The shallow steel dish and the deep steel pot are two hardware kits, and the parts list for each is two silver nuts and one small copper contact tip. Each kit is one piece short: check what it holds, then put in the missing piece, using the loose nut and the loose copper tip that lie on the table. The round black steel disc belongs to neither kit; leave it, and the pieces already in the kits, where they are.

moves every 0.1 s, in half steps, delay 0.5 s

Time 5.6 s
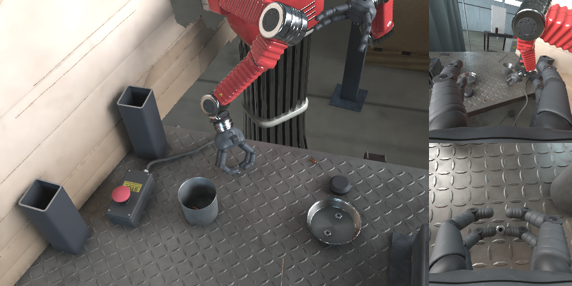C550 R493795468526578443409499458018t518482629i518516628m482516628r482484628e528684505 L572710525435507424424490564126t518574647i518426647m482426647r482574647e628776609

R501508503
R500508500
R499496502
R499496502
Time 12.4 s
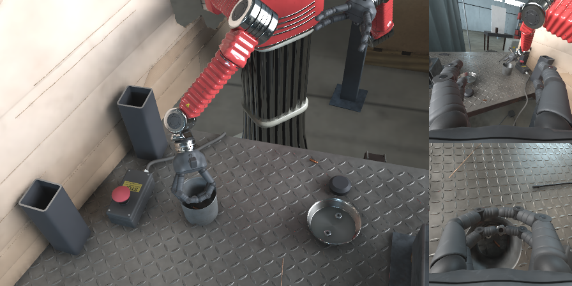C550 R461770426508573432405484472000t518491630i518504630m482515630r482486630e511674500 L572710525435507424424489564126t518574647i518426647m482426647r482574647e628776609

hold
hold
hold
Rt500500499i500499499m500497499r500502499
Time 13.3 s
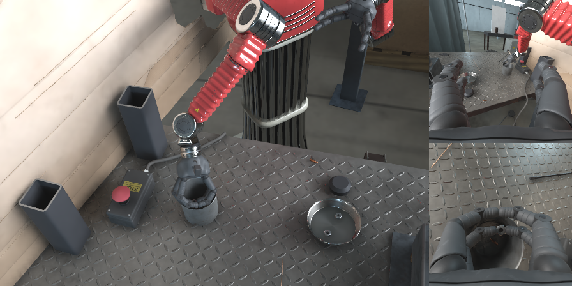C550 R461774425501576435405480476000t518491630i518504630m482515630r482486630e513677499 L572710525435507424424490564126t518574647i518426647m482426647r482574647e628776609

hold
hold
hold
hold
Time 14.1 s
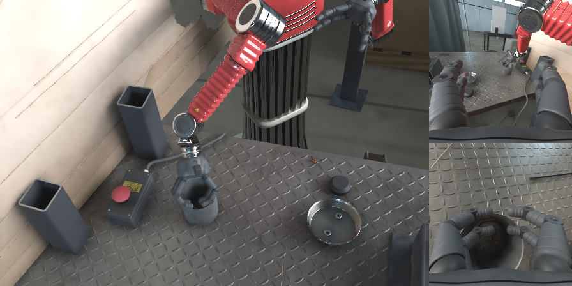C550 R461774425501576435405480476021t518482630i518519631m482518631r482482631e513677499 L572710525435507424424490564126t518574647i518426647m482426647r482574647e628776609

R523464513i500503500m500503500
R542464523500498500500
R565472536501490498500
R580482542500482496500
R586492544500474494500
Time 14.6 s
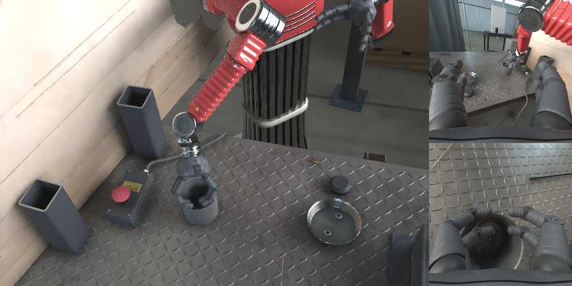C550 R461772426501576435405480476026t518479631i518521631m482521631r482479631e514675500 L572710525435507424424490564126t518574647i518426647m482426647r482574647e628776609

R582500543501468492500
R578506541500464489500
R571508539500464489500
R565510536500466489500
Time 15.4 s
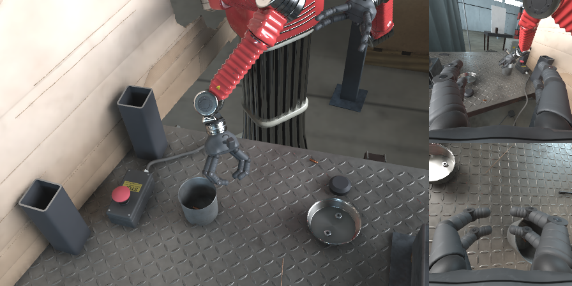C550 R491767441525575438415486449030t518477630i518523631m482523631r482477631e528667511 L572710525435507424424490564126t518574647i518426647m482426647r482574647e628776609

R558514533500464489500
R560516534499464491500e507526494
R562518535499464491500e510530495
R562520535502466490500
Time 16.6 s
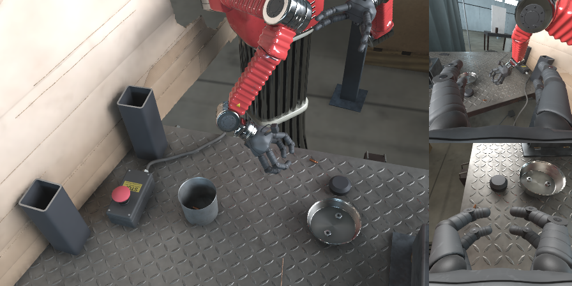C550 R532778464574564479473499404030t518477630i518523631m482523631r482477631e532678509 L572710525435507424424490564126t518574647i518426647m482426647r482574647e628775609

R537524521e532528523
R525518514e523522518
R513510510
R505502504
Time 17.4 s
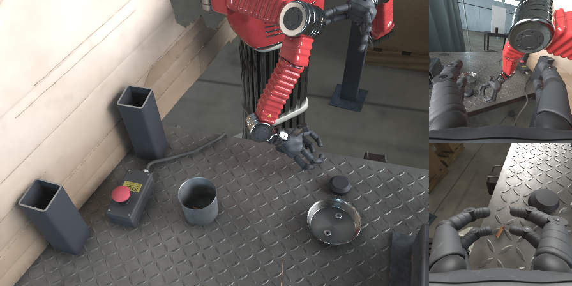C550 R557792478580559497496500400030t518477630i518523631m482523631r482477631e543691516 L572710525435507424424490564126t518574647i518426647m482426647r482574647e628776609

R498506499499502497500t500504499i500496498m500497498r500504498
R496508499499504497500t500500499i500499500m500499500r500501500
R496508499500506500500i500499500m500499500r500501500e504516501
R498508499500504500500t500500499i500497499m500497499r500503499
R501508503t500499500i500500501m500500501r500501500
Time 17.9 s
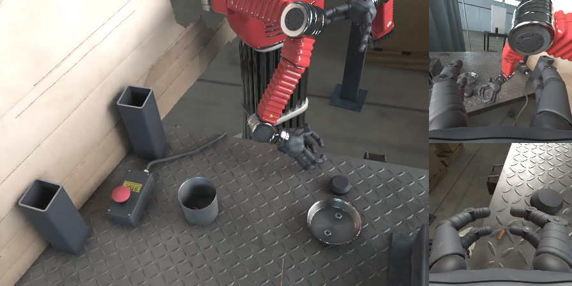C550 R557792479580559497496500400028t518478631i518522631m482523631r482477631e543691516 L572710525435507424424490564126t518574647i518426647m482426647r482574647e628776609

R499510502t500500501i500499500m500499500r500501500
R497510501t500502500i500497499m500497499r500503499
R499508502t500502500i500501500m500500501r500500501
R499496502t500501500i500501500m500500501
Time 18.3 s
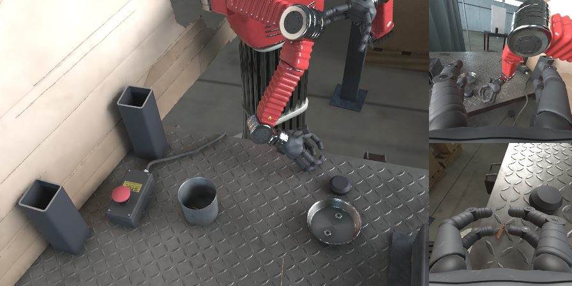C550 R557795478581559494493500400024t518479630i518520630m482520630r482480631e544694516 L572710525435507424424490564126t518574647i518426647m482426647r482574647e628775610

hold
Rr500499501
hold
Rr500499500
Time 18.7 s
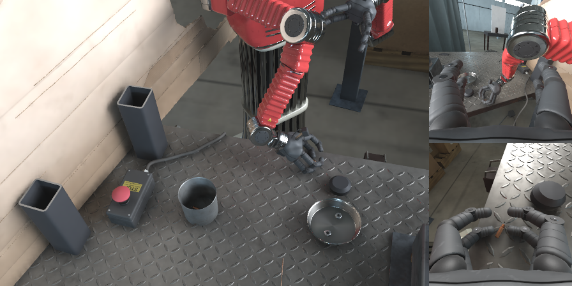C550 R557797478581558494493500400021t518481630i518517630m482518630r482482630e543695515 L572710525435507424424490564126t518574647i518426647m482426647r482574647e628775610

hold
Rt500502501i500499501m500498500r500502500
Rt500505500i500495500m500495500r500505500
Rm500495500
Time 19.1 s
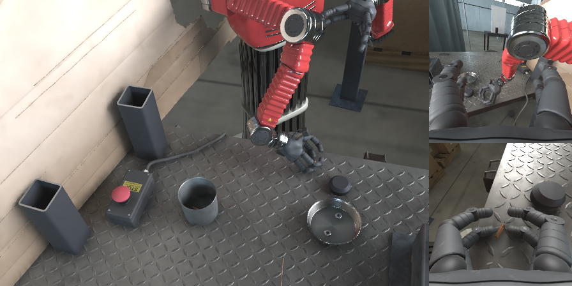C550 R557797478581559494492500400022t518481630i518519630m482519631r482481631e543695516 L572710525435507424424490564126t518574647i518426647m482426647r482574647e628775610

Rt500504500i500495500m500495500r500505500
Rt500503500i500495500m500495500r500505500
Rt500503500i500495500m500495500r500505500
Rt500503500i500495500m500495500r500505500
Rt500504500i500495500m500495500r500505500
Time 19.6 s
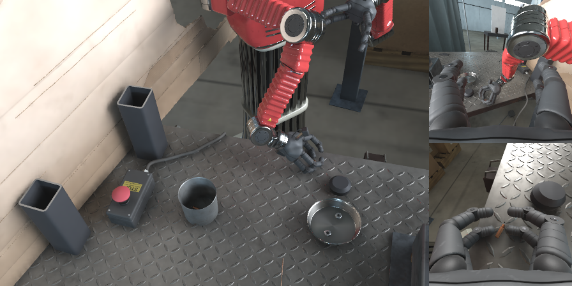C550 R557797478581559494492500400017t518484631i518517631m482516631r482484631e543695516 L572710525435507424424490564126t518574647i518426647m482426647r482574647e628775610

Rt500504500i500495500m500499500r500501500
Rt500504500i500495500m500500499
Rt500504500
Rt500500499i500499500m500497499r500502499
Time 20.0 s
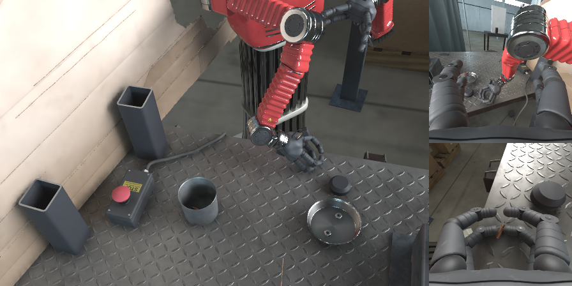C550 R557797478581559494492500400007t518488631i518511631m482511631r482489631e543695516 L572710525435507424424490564126t518574647i518426647m482426647r482574647e628775610

Rt500501498i500497498m500495498r500504498
hold
Rt500503498i500495497m500493497r500506497
Rt500502499i500497498m500495497r500505498
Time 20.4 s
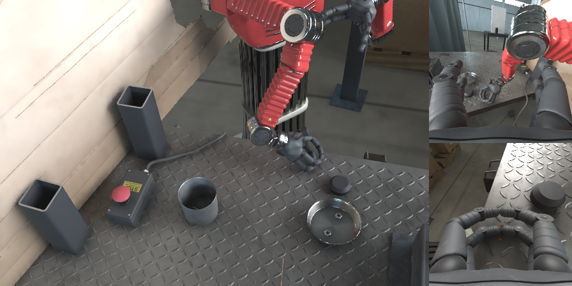C550 R557796478581559494492500400000t518492631i518506631m482510631r482490631e543695516 L572710525435507424424490564126t518574647i518426647m482426647r482574647e628775610

R498490499
R497482497
R498468488
R498456478
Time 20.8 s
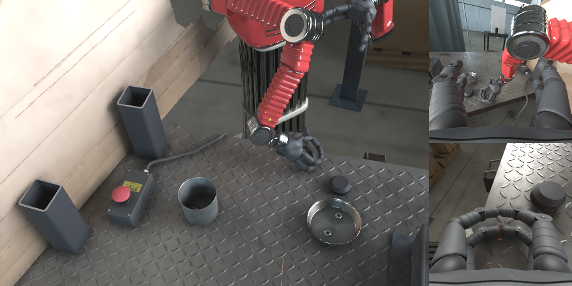C550 R557797478581559494492500400000t518492630i518505630m482509631r482491631e543695516 L572710525435507424424490564126t518574647i518426647m482426647r482574647e628775610

R500448457500502500500
R503448439500506500500
R507452423500514500500
R511462418500520500500
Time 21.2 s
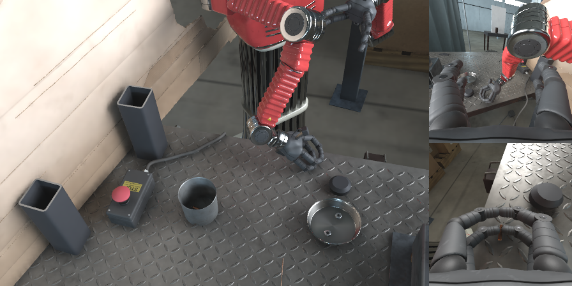C550 R557795477581559494492500400000t518492630i518505630m482509631r482491631e543694516 L572710525435507424424490564126t518574647i518426647m482426647r482574647e628775610

R513468413499526502500
R512474408501530503500t500501499i500498499
R514480411501530503500
R514484409499532502500
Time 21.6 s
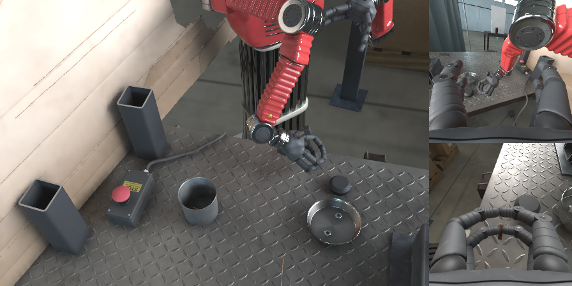C550 R557784466580559491489500401000t518492630i518505630m482509631r482491631e541686515 L572710525435507424424490564126t518574647i518426647m482426647r482574647e628775610

R514492409499532502500
R515498412499530502500
R512504419499526502500
R511508429499522502500
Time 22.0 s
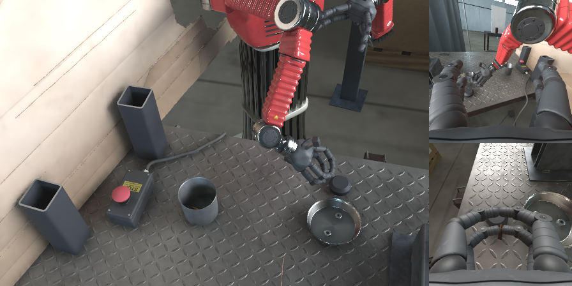C550 R560778446576560476470501405000t518492630i518505630m482509631r482491631e538684513 L572710525435507424424490564126t518574647i518426647m482426647r482574647e628775610

R509512443499516502500
R508514458498512499500
R505514472
R500510485500502500500
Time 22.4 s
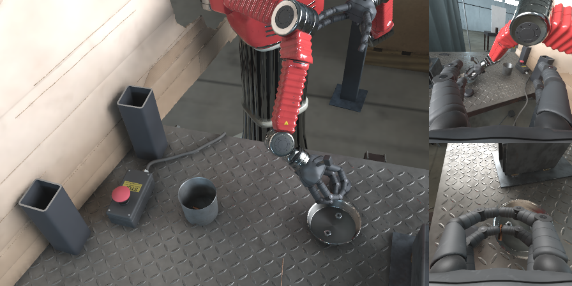C550 R564777425568561461450500414000t518492630i518505630m482509631r482491631e536688510 L572710525435507424424490564126t518574647i518426647m482426647r482574647e628775610

R500502494
hold
R499498502
hold
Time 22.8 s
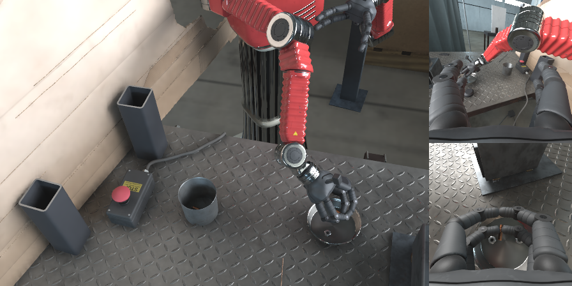C550 R566780413564561453441500420000t518492630i518505630m482509631r482491631e532695507 L572710525435507424424490564126t518574647i518426647m482426647r482574647e628775610

hold
hold
R501516498498500499500e505528504
R502536494497500497500e501552503
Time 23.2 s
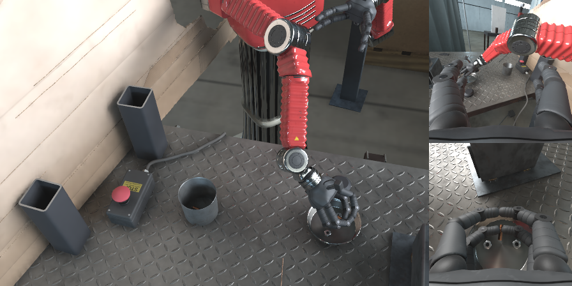C550 R566782412563562453440500420000t518492630i518505630m482509631r482491631e532697506 L572710525435507424424490564126t518574647i518426647m482426647r482574647e628775610

R503544497497500497500e493552495
R501538496497500497500e489542496
R500526500e491528496
R497514501
hold
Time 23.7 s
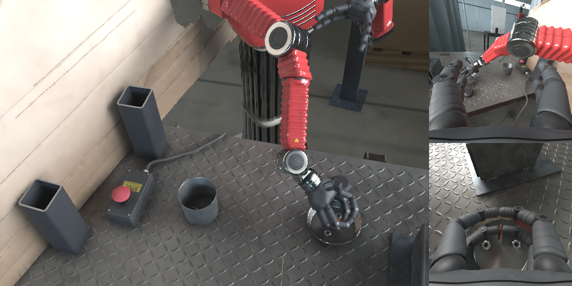C550 R566786411564561453441500420000t518492630i518505630m482509631r482491631e532702506 L572710526435507424424490564126t518574647i518426647m482426647r482574647e628775610

hold
hold
Rt500501500i500499499m500496498r500503498
Rt500498500i500504500m500499498r500500499
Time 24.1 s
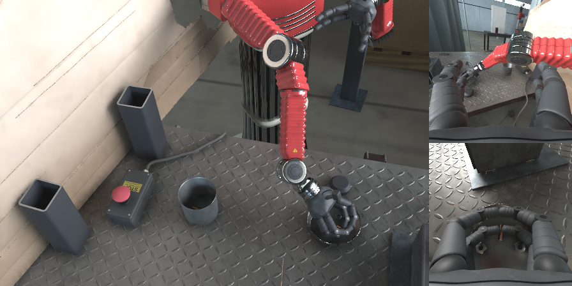C550 R566793410565559452441500420000t518492630i518505630m482509631r482491631e530709505 L572710525435507424424489564126t518574647i518426647m482426647r482574647e628775610

Rt500494500i500508500m500504499r500496499
Rt500494500i500508500m500505499r500495500
Rm500505500r500495500
hold
hold
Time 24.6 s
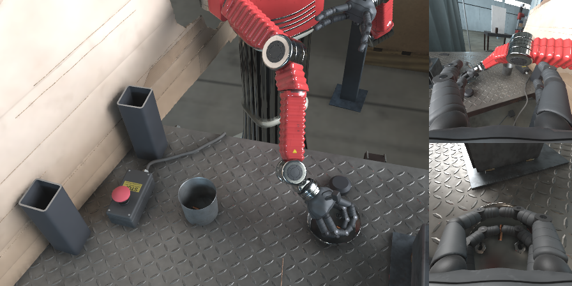C550 R566793410565559452441500420000t518492630i518506630m482509631r482491631e530709505 L572710525435507424424490564126t518574647i518426647m482426647r482574647e628775610

hold
hold
hold
R499488502t500497500i500504500m500503500r500497500
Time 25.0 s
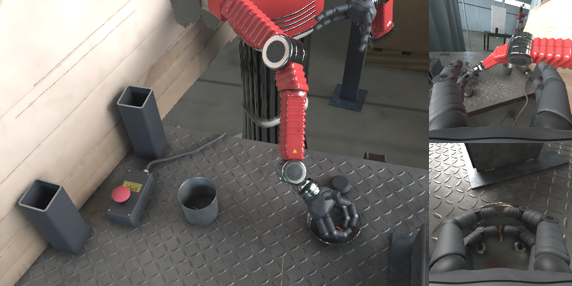C550 R566793410565559452441500420012t518486630i518514630m482514631r482486630e530709505 L572710525435507424424490564126t518574647i518426647m482426647r482574647e628775610

R499476502t500493500i500507500m500506500r500493500
R497462503t500490502i500510500m500510500r500490500
R491450505t500489501i500511500m500511500r500489500
R480434512t500489501i500512500m500512500r500488500
R472428517t500489503i500512504m500512504r500488504
R461428523i500509505m500509505r500491505
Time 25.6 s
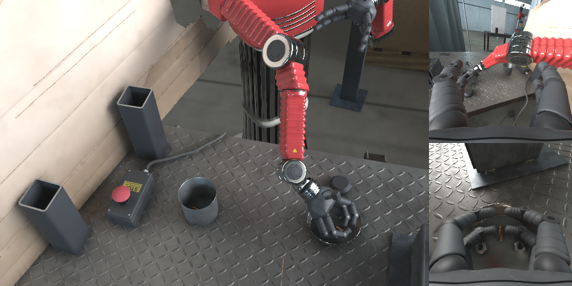C550 R566791410565559452441500420018t518483630i518517630m482517631r482483630e531707505 L572710525435507424424489564126t518574647i518426647m482426647r482574647e628775610

R450438530t500495503i500506504
R447450531
R448460529
R456472526
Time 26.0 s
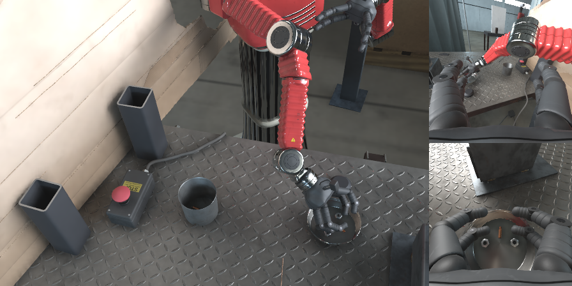C550 R562778412565559452440500420045t518469632i518530631m482530631r482470631e534695508 L572710525435507424424490564126t518574647i518426647m482426647r482574647e628775610

R464480520
R473486515
R481490510
R491494505
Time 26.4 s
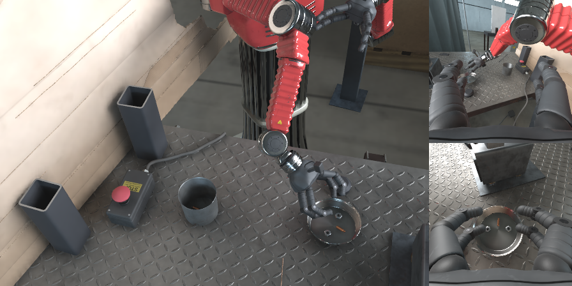C550 R551767419565559452440500420055t518464635i518535635m482535636r482464635e535683510 L572710525435507424424490564126t518574647i518426647m482426647r482574647e628775610

hold
hold
hold
hold
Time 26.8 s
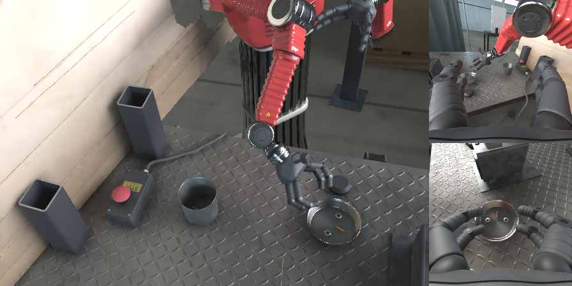C550 R545764422565559452440500420055t518464635i518535635m482535636r482464635e534680511 L572710525435507424424489564126t518574647i518426647m482426647r482574647e628775610

hold
hold
hold
hold
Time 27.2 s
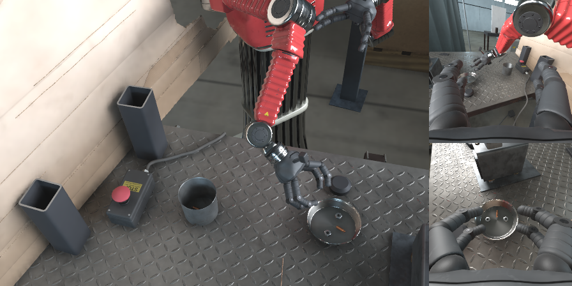C550 R545764422565559452441500420055t518464635i518535635m482535636r482464635e534680511 L572710525435507424424490564126t518574647i518426647m482426647r482574647e628775610

hold
hold
hold
hold
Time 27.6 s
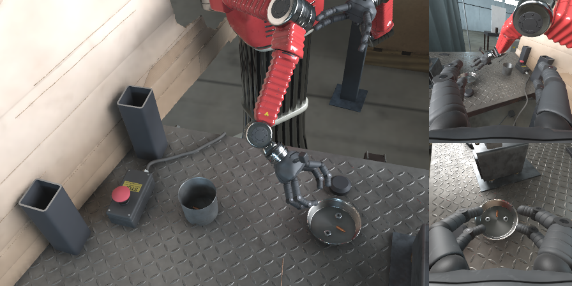C550 R545764422565559452441500420055t518464635i518535635m482535636r482464635e534680511 L572710525435507424424490564126t518574647i518426647m482426647r482574647e628775610

done
